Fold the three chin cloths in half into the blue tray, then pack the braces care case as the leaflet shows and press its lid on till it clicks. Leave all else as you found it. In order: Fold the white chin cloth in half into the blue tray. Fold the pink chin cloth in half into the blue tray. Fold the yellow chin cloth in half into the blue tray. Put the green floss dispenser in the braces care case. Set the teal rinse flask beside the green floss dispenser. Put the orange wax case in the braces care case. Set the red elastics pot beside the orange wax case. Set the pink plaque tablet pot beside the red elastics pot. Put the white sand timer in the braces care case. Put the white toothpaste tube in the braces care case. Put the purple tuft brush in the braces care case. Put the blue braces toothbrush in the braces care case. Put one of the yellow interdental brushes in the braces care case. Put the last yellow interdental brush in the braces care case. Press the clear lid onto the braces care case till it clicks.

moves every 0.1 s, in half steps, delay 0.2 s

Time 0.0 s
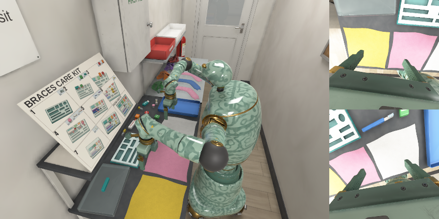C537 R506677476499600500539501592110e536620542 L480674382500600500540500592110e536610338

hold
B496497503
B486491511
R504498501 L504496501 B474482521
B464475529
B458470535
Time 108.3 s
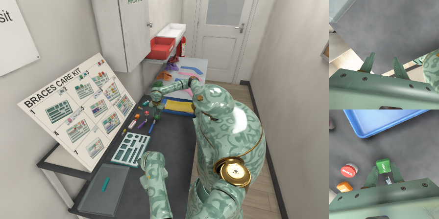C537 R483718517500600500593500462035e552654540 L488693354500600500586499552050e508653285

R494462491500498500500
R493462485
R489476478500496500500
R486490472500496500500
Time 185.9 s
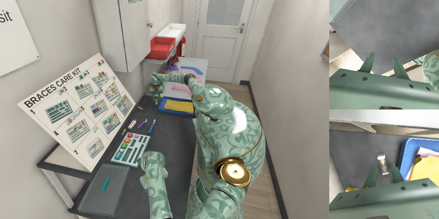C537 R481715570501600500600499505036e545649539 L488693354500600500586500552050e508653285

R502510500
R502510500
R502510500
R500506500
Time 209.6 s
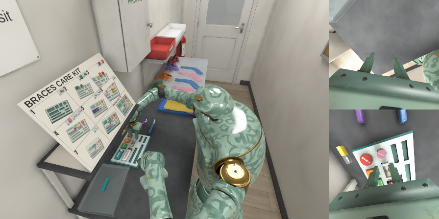C537 R448712459500600499595500468030e496655514 L488693354500600500586499552050e508654285

R514496583502514500500
R512494581500514500500
R509492576500514500500
R506490566500512500500
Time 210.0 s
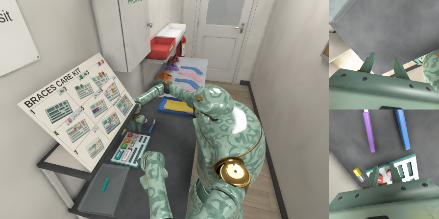C537 R451711476500600500591500459030e507654524 L488693354500600500586499552050e508654285

R505492552500510500500
R504494538502506500500
R502496520
hold
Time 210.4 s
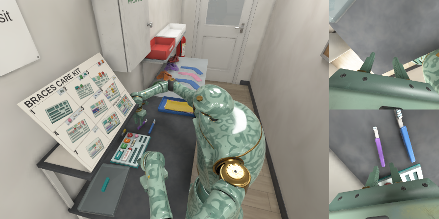C537 R452710488500600500588500453030e513652528 L488693354500600500586499552050e508653285

R500500500
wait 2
R505500503500502500500
R506502507
R506502509
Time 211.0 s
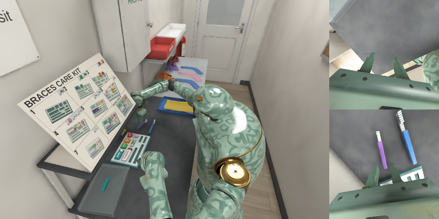C537 R452710489500600500588500452030e514652529 L488693354500600500586499552050e508653285

R506502509
R508504508500502500500
R508506508
R506506507
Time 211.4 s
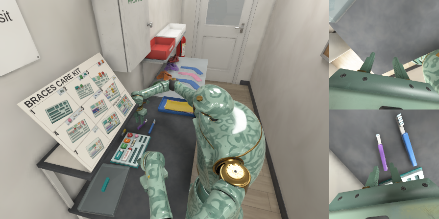C537 R454710491500600500588500452030e515653530 L488693354500600500586499552050e508653285

R506504507
R506504509500502500500
R506506507
R505508505500502500500
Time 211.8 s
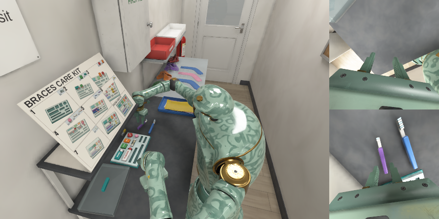C537 R455712493500600500587500451030e517653531 L488693354500600500586499552050e508653285

R505510503500502500500
R503510503
R502510502
R502510502
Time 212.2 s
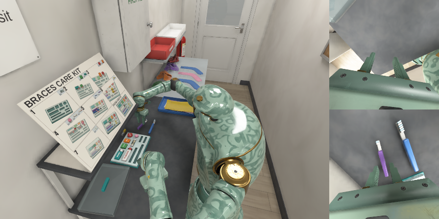C537 R456714494500600500586500449030e518653531 L488693354500600500586499552050e508653285

R502510500
R500510500
R500510500
R500510500
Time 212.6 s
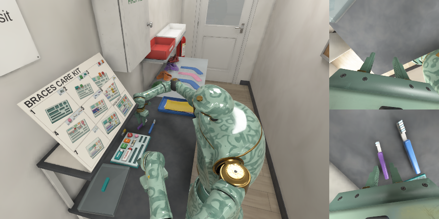C537 R456716494500600500586500450030e518654531 L488693354500600500586499552050e508653285

R502510500
R502506500
hold
R500500500
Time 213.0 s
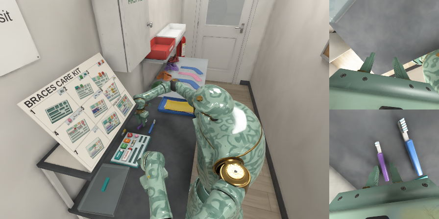C537 R456719494500600500586500450030e518655531 L488693354500600500586499552050e508653285

hold
hold
R502498500500500500497
hold
R500498500500500500497
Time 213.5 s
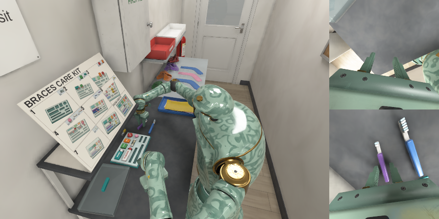C537 R456719494500600500586500450028e518655531 L488693354500600500586499552050e508653285

hold
R500498500500500500497
hold
R502500500500500500497
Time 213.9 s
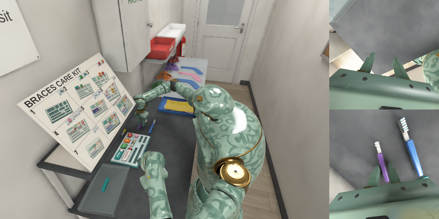C537 R456719494500600500586500450022e518655531 L488693354500600500586499552050e508653285

R502500500
R502498500500500500497
hold
R500498500500500500497
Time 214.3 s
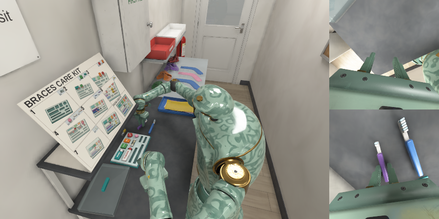C537 R456719494500600500586500450016e518655531 L488693354500600500586499552050e508653285

hold
R500500500500500500497
hold
hold
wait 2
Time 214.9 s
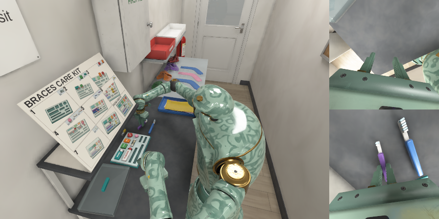C537 R456719494500600500586500450012e517655531 L488693354500600500586499552050e508653285

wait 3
R504484499
R505468497500496502500
R510462492500492502500
R515466482500490500500
R521480467500488500500
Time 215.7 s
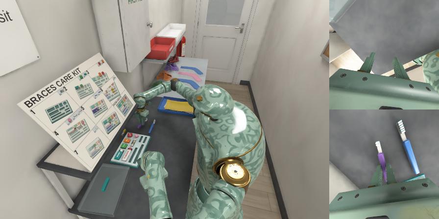C537 R457714493499600500588501452012e518653531 L488693354500600500586499552050e508653285

R528492449500488500500
R530498432500486500500
R527500420500486500500
R521502418500486498500
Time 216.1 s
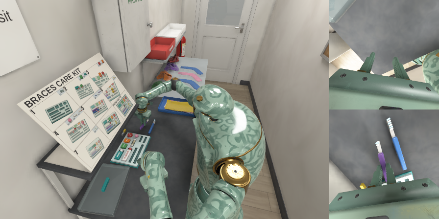C537 R462711483499600500592501461012e517653530 L488693354500600500586499552050e508653285

R513500421500486498500
R502500426498490500500
R492500428498494500500
R488502427500496500500
